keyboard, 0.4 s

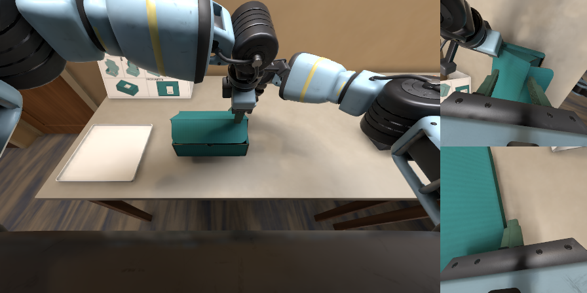R 47 415 470, -49 86 13, 1 -14 99, 0. L 50 291 337, 0 95 32, 1 32 -95, 61. Base. Head 0 55. Camera 479, 0 82 57, 100 0 0

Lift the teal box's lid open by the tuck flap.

R> d52 r20 w7 L> a22 r37 s48 i3 x3
